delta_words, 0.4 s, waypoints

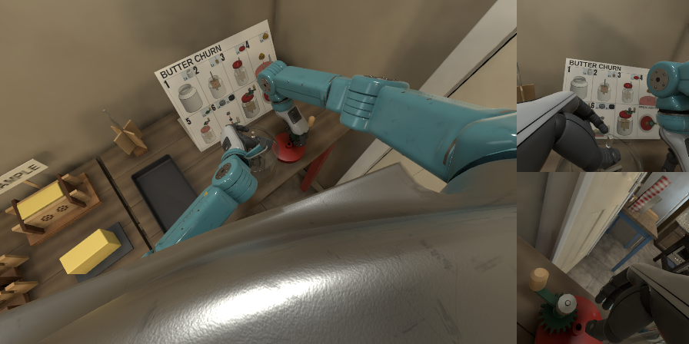R 121 632 424, 1 99 12, 64 9 -76, 28, tips 15 25 125, 21 68 126, 4 69 125. L -21 516 351, 50 64 58, 76 0 -65, 16, tips 15 -25 125, 15 -68 126, 6 -44 75. Base. Camera 735, 0 91 41, 100 0 0

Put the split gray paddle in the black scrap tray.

R up 1 tipaway 0 open 1t500500500i500500500m500500500 L right 0 tipaway 0 close 9t500494500i500506500m500500500 B500500500
